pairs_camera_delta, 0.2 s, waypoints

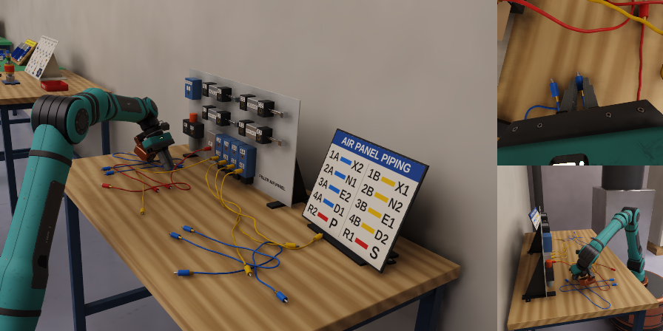R -288 5 1804, 42 91 1, -53 25 -81, 13. Base. Camera 617, 5 -95 -32

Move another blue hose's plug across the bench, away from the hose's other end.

position x=-27 y=-49 z=-17 rotation rx=+0.0 ry=+0.1 rz=-0.3 grip=-2 | base forward=+0 left=+0 turn_left=+0.0
